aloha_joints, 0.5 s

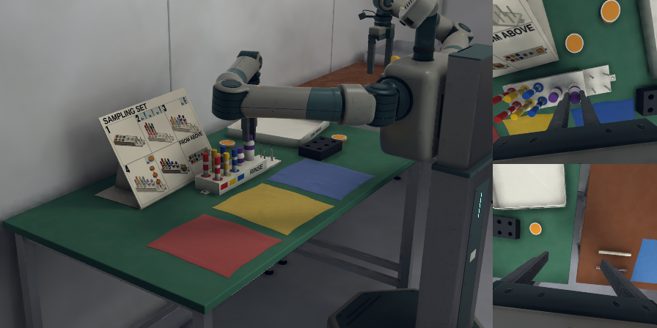R joints 106 75 -74 121 -69 114 -129, 419 -430 259, 0 0 -100, 0 -100 0, 128. L joints 94 48 -86 114 96 -95 67, 545 238 123, 0 0 -100, 0 -100 0, 24. Torso joints 610. Base. Camera -820 2006 899, 57 -73 -36, -79 -62 1
[1.643, 0.834, -1.501, 1.996, 1.667, -1.659, 1.165, 0.18, 1.848, 1.316, -1.294, 2.120, -1.207, 1.985, -2.252, 1.00, 0.610, 0.000, 0.000, 0.000]

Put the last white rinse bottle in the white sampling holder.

[1.593, 0.838, -1.519, 2.005, 1.615, -1.623, 1.166, 0.14, 1.848, 1.316, -1.294, 2.120, -1.207, 1.985, -2.252, 1.00, 0.610, 0.000, 0.000, 0.000]
